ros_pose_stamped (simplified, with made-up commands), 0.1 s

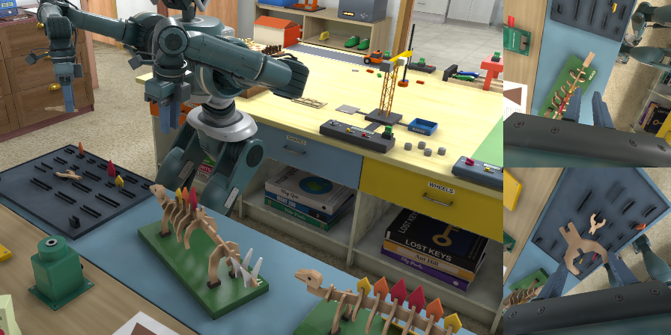R 442 0 236, 8 18 -98, -40 -89 -20, 69. L 377 412 300, 0 -13 -99, -97 -25 3, 19. Base. Camera 906 1267 745, -59 -64 -49, -75 67 3
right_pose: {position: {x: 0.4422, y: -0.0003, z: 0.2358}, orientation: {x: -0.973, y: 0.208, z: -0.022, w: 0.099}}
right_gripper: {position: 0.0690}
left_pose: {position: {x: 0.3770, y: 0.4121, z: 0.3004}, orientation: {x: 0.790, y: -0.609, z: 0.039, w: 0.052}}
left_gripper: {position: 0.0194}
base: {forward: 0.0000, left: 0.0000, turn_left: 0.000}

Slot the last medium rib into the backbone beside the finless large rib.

right_pose: {position: {x: 0.4395, y: -0.0011, z: 0.2469}, orientation: {x: -0.985, y: 0.126, z: -0.025, w: 0.120}}
right_gripper: {position: 0.0590}
left_pose: {position: {x: 0.3813, y: 0.3763, z: 0.3113}, orientation: {x: 0.832, y: -0.544, z: 0.057, w: 0.089}}
base: {forward: 0.0000, left: 0.0003, turn_left: 0.000}
